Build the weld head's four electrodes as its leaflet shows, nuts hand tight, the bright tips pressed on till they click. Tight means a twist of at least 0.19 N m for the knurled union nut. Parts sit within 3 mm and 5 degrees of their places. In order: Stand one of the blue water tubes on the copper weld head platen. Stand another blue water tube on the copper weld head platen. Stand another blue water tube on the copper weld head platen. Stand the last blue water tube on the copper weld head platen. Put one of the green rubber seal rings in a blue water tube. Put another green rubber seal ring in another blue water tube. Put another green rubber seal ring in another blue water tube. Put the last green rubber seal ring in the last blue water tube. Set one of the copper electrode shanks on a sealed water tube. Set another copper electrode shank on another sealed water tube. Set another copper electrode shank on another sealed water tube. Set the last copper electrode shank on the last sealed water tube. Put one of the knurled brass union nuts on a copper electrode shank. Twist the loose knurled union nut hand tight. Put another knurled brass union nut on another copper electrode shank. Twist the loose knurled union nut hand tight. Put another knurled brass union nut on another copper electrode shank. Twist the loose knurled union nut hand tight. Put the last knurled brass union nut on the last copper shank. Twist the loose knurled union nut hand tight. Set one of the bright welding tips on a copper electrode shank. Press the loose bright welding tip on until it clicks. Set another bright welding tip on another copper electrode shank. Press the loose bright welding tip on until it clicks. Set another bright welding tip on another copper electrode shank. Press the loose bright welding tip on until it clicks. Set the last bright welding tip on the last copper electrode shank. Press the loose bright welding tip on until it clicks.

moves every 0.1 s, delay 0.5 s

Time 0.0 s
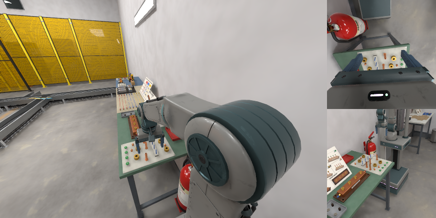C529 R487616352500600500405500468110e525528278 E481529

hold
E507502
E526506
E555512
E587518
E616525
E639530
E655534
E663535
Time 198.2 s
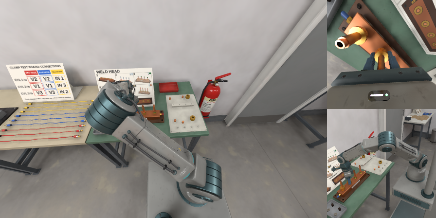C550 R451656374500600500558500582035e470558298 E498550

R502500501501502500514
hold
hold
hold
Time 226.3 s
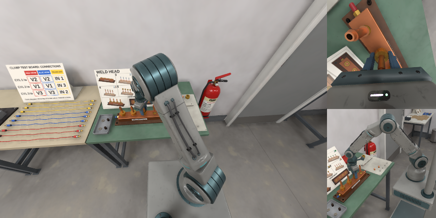C550 R469656376500600500452500412037e498543312 E498550

R501500500500556500500
R501500500500557500500
R501500500500557500500
R501500500500557500500
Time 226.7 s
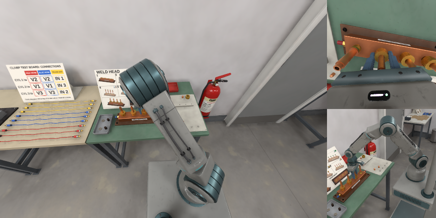C550 R469656376499600501401500487037e489545307 E498550

R501500500500557500500e480513489
R501500500501556500500
R501500500501553500500
R501500500500539500500
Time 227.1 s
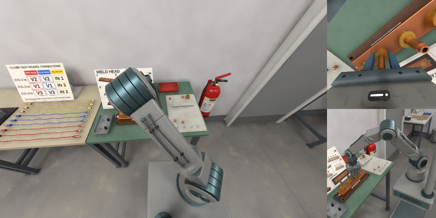C550 R469656376500600500424499565037e482549303 E498550

R501500500500519500510
R501500500500487500509
R501500500500459499500
R500500500500445500500e515489508
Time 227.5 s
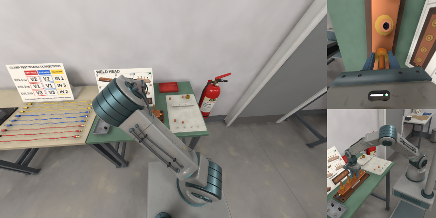C550 R469656376499600500487500599037e476553299 E498550

R499500500500443500500
R500500500500443500500
R500499500500443500500
R500500500500444500500
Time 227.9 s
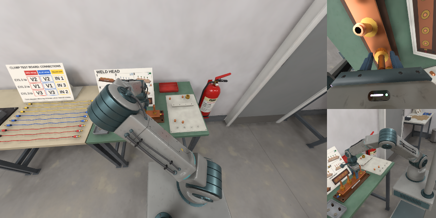C550 R469656376500600500505500600046e476553300 E498550

R500500500500444500500e515493509
R500500500500443500500
R500500500500443499500
R501499500500444499500
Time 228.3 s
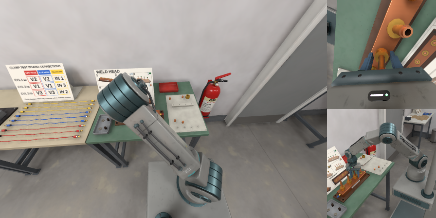C550 R469656376500600501437499577046e481549302 E498550

R500500500500444500500
R500500500499444500500
R500500500500444500500e513497509
R500500500500443500500
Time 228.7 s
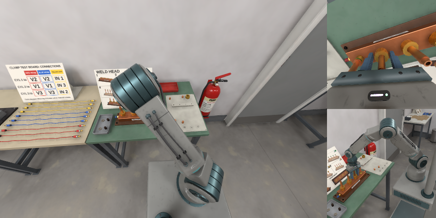C550 R469656376499600501400499505046e488546306 E498550

R500500499500443500500
R501499500500444500500
R500500500500444500500
R500500500500443500500e512499508
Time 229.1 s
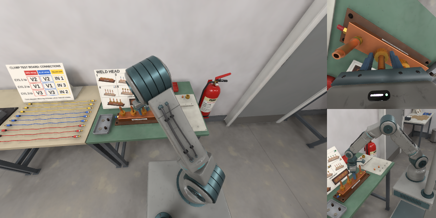C550 R469656376500600500437500422046e497543312 E498550

R500500500500443500500
R500500499500444500500
R500500500500444500500
R500500500500444500500
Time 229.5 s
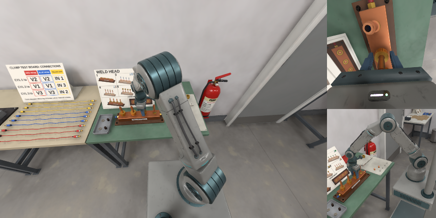C550 R469656376499600501506501400046e502542315 E498550

R500500500500446500500
R500500500500461500500
R500500500500482500460
R500500500500514500460
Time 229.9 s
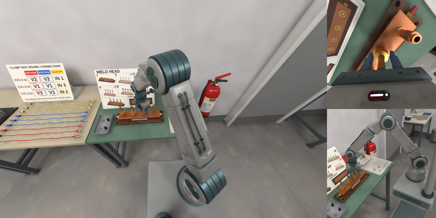C550 R469656376500600501584501446046e509542320 E498550

R500500500500541500490e487498490
R500500500500554500490
R500500500500557500490
R500500500500557500500
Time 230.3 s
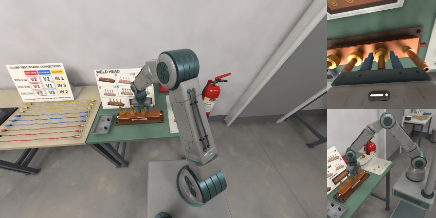C550 R469656376500600500600500506046e513543323 E498550

R500500500500557500500
R500500500500557500500
R500500500500557500500e483501489
R500500500500556500500
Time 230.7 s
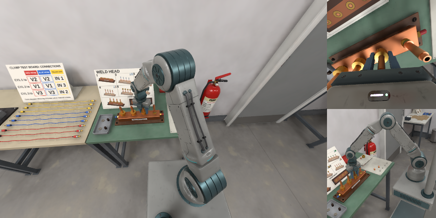C550 R469656376500600500588500452037e508542319 E498550

R500500500500556500500
R500500500500557500500
R500500500500557500500
R500500500500556500500e483504489
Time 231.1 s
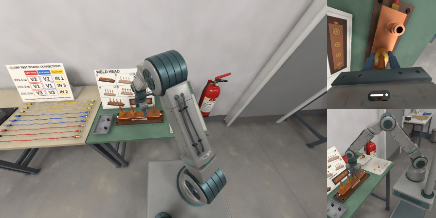C550 R469656376500600500533500406037e504542317 E498550

R500500500500556500500
R500500500500557500500
R500500500500557500500
R501500500500557500500
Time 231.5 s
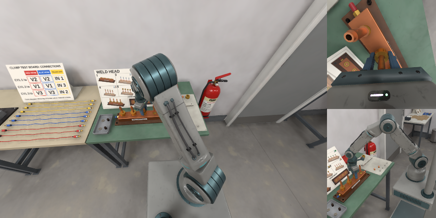C550 R469656376500600500443500418037e496543311 E498550

R501500501501556500500e481508489
R501500501501556500500
R501500501500557500500
R501500500500557500500
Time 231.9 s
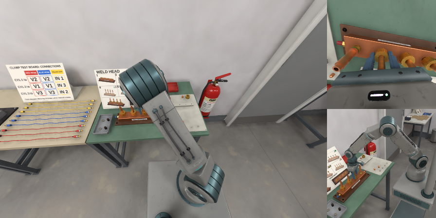C550 R469656376500600500403500477037e490545308 E498550

R501499500501556500500
R501499500501556500500e481514489
R501499500500557500500
R501499500500557500500
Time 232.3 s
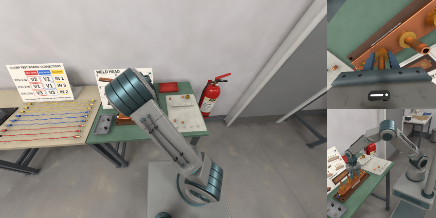C550 R469656376500600500418499557037e483548304 E498550

R501499500501555500500
R501499500501548500500
R501499500500539500500e487513493
R501499501500523500500
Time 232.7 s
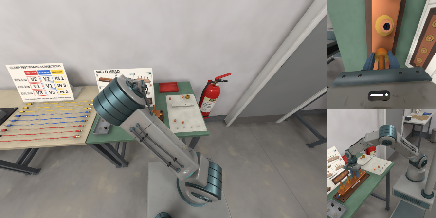C550 R469656375499600500487500599037e476553300 E498550

R501500501
hold
hold
R501500500500523499500
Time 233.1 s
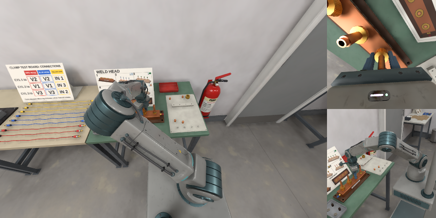C550 R469656376499600501560500580038e470558296 E498550

R501500500500543500500
R501500501501533500500
R501500501500513500500
hold
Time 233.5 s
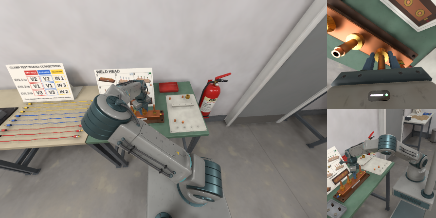C550 R469656376499600500575500566037e467560295 E498550

hold
R501500500501501500515
hold
hold
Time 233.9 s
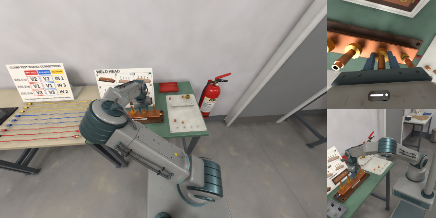C550 R469656376499600501595501532036e465563294 E498550

hold
R500499500
R500493500
R500484500
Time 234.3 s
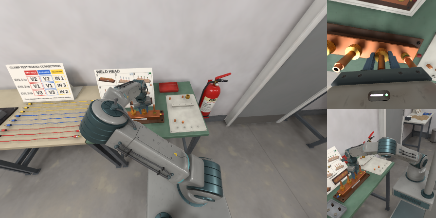C550 R469656376499600501595500531047e465563294 E498550

R500469500
R500458500e508485491
R501456501e508486492
R504463502499496499500
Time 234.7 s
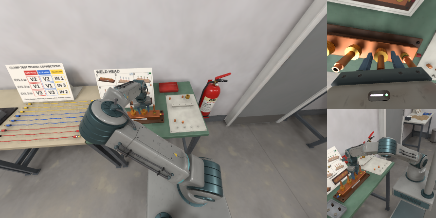C550 R469656376499600501595500530051e464563294 E498550

R515476509499484499500
R527489516499471500500
R537498523499460500500
R543502526500453500500
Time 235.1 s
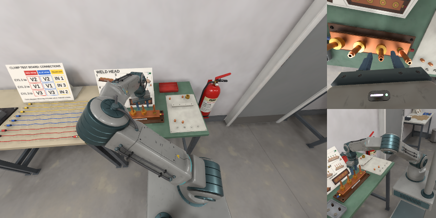C550 R469642376499600501595500530051e467559291 E498550

R545506527500450500500
R545507527500450500500e527494533
R544509528500450500500e527498533
R544510527500450500500e529500533
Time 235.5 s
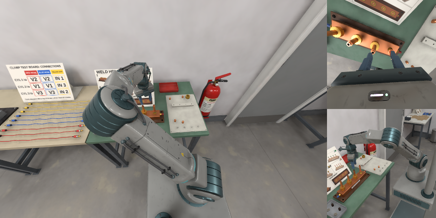C550 R479633382500600500577500564051e476551297 E498550

R545510527500450500500e530501533
R545511527500450500500e530503532
R544513527500450500500e531506532
R544513527500451500500e532508531
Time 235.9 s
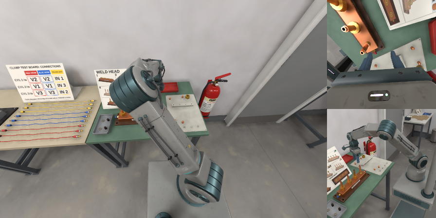C550 R496636392500600500523500597051e485548307 E498550

R544513526500451500500e533510530
R543515526500451500500e534512529
R543516527500452500500e535515528
R543517527501452500500e535517527
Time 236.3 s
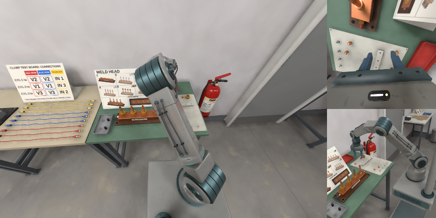C550 R515640404500600500452500588051e498549322 E498550

R542519525501453500500
R540521524500455500500
R534522521500461500500
R527521517501469501500
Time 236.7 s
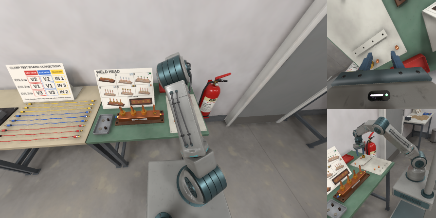C550 R534646415500600500406500534051e512553335 E498550

R517517510501481500500
R509513505500491500500
R502507502500496500500
hold
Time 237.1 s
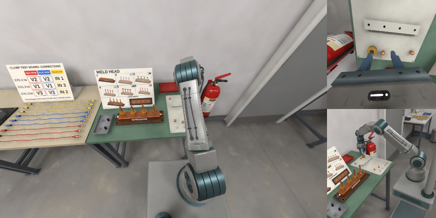C550 R552655425500600500405500468051e528562346 E498550

hold
hold
R500507500
R500514499
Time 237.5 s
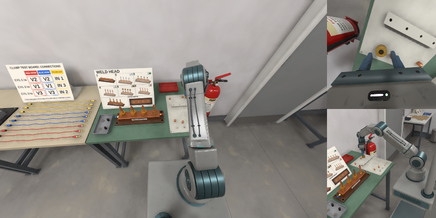C550 R558662429500600500417500445051e536569351 E498550

R500518499
R500516500
R500510500
R500505500500500500460
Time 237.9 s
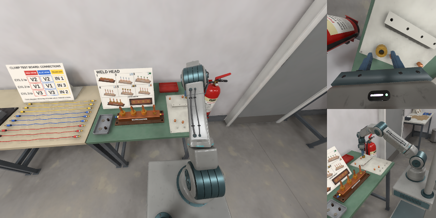C550 R558662429500600501417500445051e536569351 E498550

R500501500500500500460
R500500500500500500462
hold
R500499500
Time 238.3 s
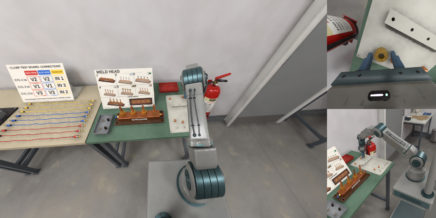C550 R558669429500600500417500445051e536572353 E498550

R500492500
R500483500
R497474497500497500500
R492470493500492500500e493481489
R482470485500480500500
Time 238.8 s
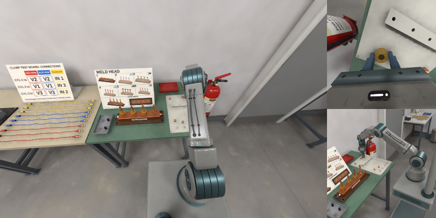C550 R558669429500600500417500445037e536572353 E498550

R471472477500467500500
R465473471500459500500
R462474469500457500500
R461477468499456500500
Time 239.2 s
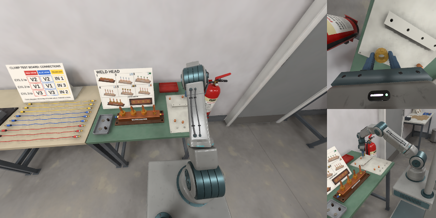C550 R557660428500600501420500440038e535567350 E498550

R460478467499455500500
R459479467500454500500
R460479467500454500500e494477470
R460481467499453500500
